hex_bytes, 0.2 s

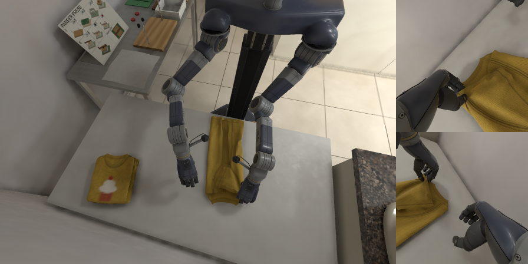R -47 826 192, 0 100 0, 27 0 -96, 44, tips 15 17 124, 21 76 125, 4 77 125, -13 77 122, -27 79 109. L 180 909 119, 0 100 0, 45 0 89, 0, tips 15 -42 123, 21 -56 125, 4 -55 124, -12 -51 122, -28 -53 109. Base. Camera 943, -2 90 44, 100 3 0

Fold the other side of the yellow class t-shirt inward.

8008008008008008008A18008008008008008008008008008008008008008008008237FD82D7FA8057F4FFF800800800800800800800800800800800800800800800800800800
